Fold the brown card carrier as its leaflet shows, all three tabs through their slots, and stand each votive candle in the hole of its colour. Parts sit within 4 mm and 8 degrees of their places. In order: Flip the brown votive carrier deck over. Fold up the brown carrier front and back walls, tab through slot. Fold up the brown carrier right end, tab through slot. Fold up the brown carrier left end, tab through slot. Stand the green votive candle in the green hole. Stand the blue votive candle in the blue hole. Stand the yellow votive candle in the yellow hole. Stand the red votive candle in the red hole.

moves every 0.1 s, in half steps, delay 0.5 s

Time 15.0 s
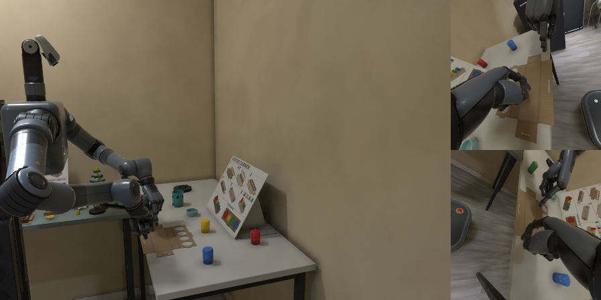C510 R426633537513597480515518597000t535577595i530610621m506541565r487538559e383559445 L419634595485599500423488562000t535423595i529393623m506459565r487462559e338573666

R474544522 L506540487499506502500
R487546513 L500536496
R497544505 L500534500500500500500
R502528501 L497530501i500496498
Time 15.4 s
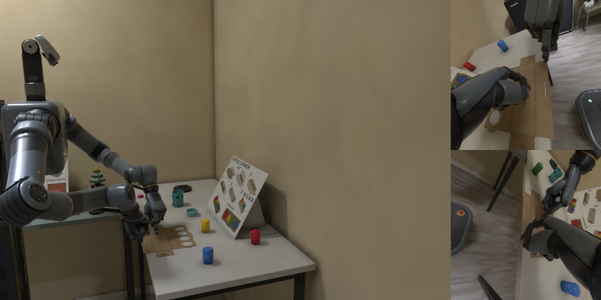C510 R419641544513597480515518597000t535577595i530610621m506541565r487538559e379569449 L422644587478598500431484570000t535423595i529393623m506459565r487462559e347576659

R503512499502500501500 Li501495497
Li501495496
hold
Li501495495
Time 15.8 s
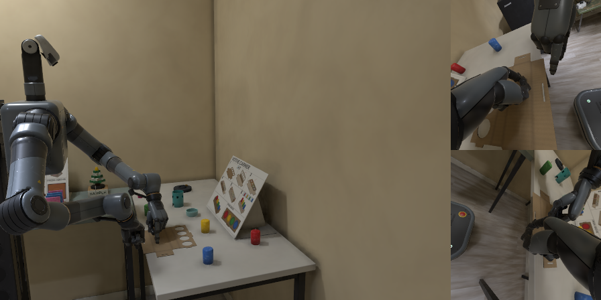C510 R415650547513597480515518597000t535577595i530610621m506541565r487538559e376575454 L423649585479598499433487573000t535423595i529395624m506459565r487462559e349578656

L497526501i501495496
R507502497 Li500498497
R508502498 Li500496498
hold
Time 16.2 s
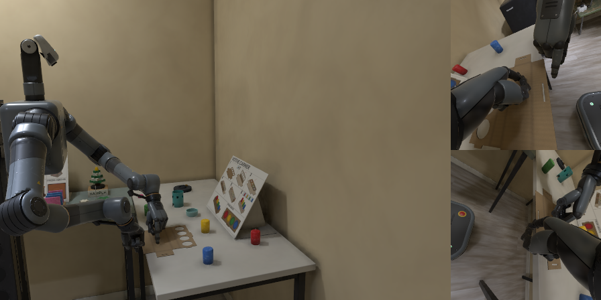C510 R415652547513597480515518597000t535577595i530610621m506541565r487538559e376576454 L424650585481598496432490573000t535423595i529392622m506459565r487462559e348578656

Li500497500
L498520503
Li500497501
R509500501 Li500497501
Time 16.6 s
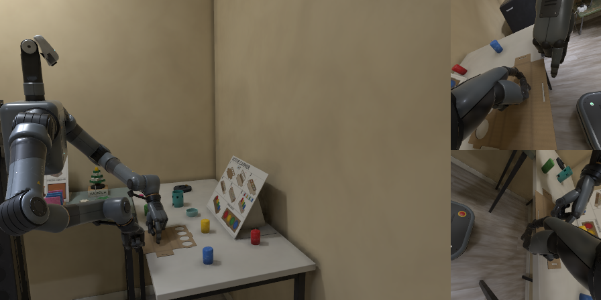C510 R415652547513597480515518597000t535577595i530610621m506541565r487538559e376576454 L424650585481598497432489573000t535423595i529391617m506459565r487462559e348578656

R520500506 L497518501i500497501
R528500508 L497516501i500497501
R530500509
R525494506500502500500
R518480505 Li500499500
R516470505i500504499 Li500500501
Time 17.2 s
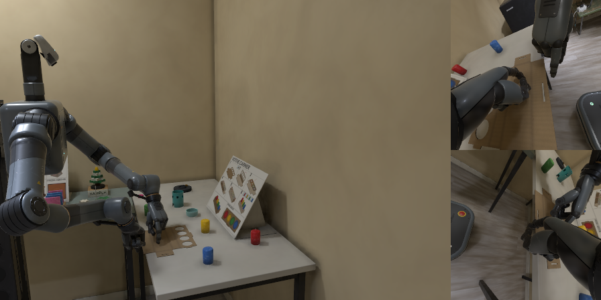C510 R416652547513597480515518597000t535577595i530610621m506541565r487538559e377576454 L424650585481598497433489573000t535423595i529391619m506459565r487462559e348578656

R519466507i500505498
R525466509 Li500503502
R535466513i501505498 Li499508504
R532472509498496499500i501506497 Li499510505
